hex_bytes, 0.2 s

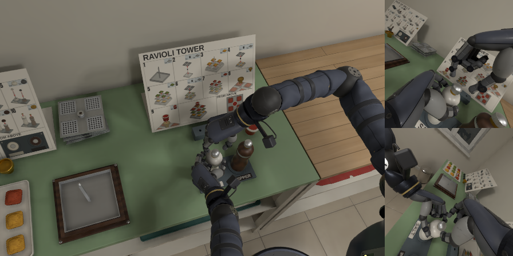R 131 809 424, -1 100 0, -98 -1 -21, 23, tips 15 20 124, 15 73 125, 7 43 74, -10 40 66, -22 39 59. L 129 874 423, 40 45 80, 89 0 -45, 31, tips 15 -14 124, 14 -75 126, 7 -45 63, -10 -43 56, -22 -42 51. Base. Camera 1015, 6 85 52, 100 -7 0

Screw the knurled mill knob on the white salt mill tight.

7FB8047CD8007FD7BDC3D800800800800800800800800800800800800800800800800800800800800800D64800800800800800800800800800800800800800800800800800800
